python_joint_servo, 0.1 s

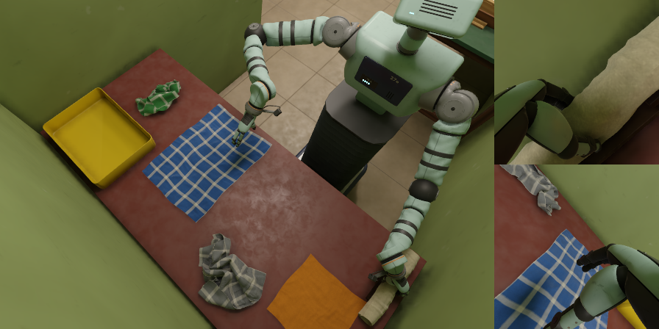R joints 49 68 -41 115 75 -88 81, 516 -264 192, 0 -1 -100, 100 0 0, 81, tips 13 -11 103, 18 90 104, 3 90 105. L joints 38 27 4 62 22 -113 118, 541 493 31, 1 2 -100, -1 -100 -2, 40, tips 14 -12 105, 19 -64 105, 4 -64 106. Torso joints 265. Base. Camera 927 111 1178, -30 -27 -91, -68 73 1
right.servo_j([0.859, 1.187, -0.712, 2.016, 1.305, -1.544, 1.418])
right.gripper.move(0.081)
right.move_thumb(0.013, -0.011, 0.103)
right.move_index(0.018, 0.090, 0.104)
right.move_middle(0.003, 0.090, 0.105)
left.servo_j([0.667, 0.477, 0.078, 1.086, 0.381, -1.964, 2.067])
left.gripper.move(0.040)
left.move_thumb(0.014, -0.012, 0.105)
left.move_index(0.019, -0.064, 0.105)
left.move_middle(0.004, -0.064, 0.106)
torso.move(0.265)
base.move(0.000, 0.000, 0.000)

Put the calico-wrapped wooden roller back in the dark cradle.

right.move_thumb(0.012, -0.011, 0.103)
left.servo_j([0.666, 0.476, 0.080, 1.089, 0.381, -1.966, 2.068])
left.gripper.move(0.025)
left.move_thumb(0.016, -0.047, 0.095)
left.move_index(0.017, -0.042, 0.099)
left.move_middle(0.004, -0.051, 0.102)
